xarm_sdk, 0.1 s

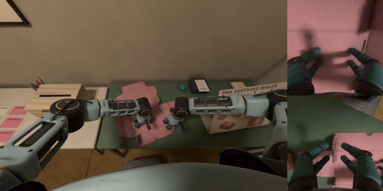R 329 -213 62, 0 0 -100, -24 97 0, 29, tips 19 -23 131, 19 23 131, -19 23 131, -19 -23 131. L 381 -46 15, 0 0 -100, -23 97 0, 70, tips 18 43 129, 19 -43 129, -19 -43 129, -19 43 129. Base. Head -8 55. Camera 121 -11 703, 57 -8 -82, -14 -99 0
right.set_servo_cartesian([328.9, -213.5, 61.6, -179.9, -0.2, -166.3])
right.set_gripper_position(223)
right.move_thumb(18.6, -22.7, 131.2)
right.move_index(18.6, 22.7, 131.2)
right.move_middle(-18.6, 22.5, 131.2)
right.move_ring(-18.6, -22.5, 131.1)
left.set_servo_cartesian([381.2, -45.9, 15.3, -180.0, 0.0, -166.7])
left.set_gripper_position(533)
left.move_thumb(18.2, 42.8, 129.4)
left.move_index(18.6, -43.3, 129.5)
left.move_middle(-18.6, -43.1, 129.4)
left.move_ring(-18.6, 43.3, 129.4)
base.move(0.0, 0.0, 0.0)
head.move(-7.9, 55.0)

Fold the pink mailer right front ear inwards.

right.set_servo_cartesian([330.0, -213.7, 61.2, -179.9, -0.2, -166.3])
right.set_gripper_position(22)
right.move_thumb(18.6, -9.8, 131.2)
right.move_index(18.6, 7.4, 126.2)
right.move_middle(-18.6, 22.1, 131.2)
right.move_ring(-18.6, -22.2, 131.1)
left.set_servo_cartesian([380.9, -44.8, 4.8, -180.0, 0.1, -166.6])
left.set_gripper_position(549)
left.move_thumb(17.7, 41.1, 129.2)
left.move_index(18.6, -47.6, 129.5)
left.move_middle(-18.6, -41.4, 130.1)
left.move_ring(-18.6, 43.3, 130.2)
head.move(-7.8, 55.0)
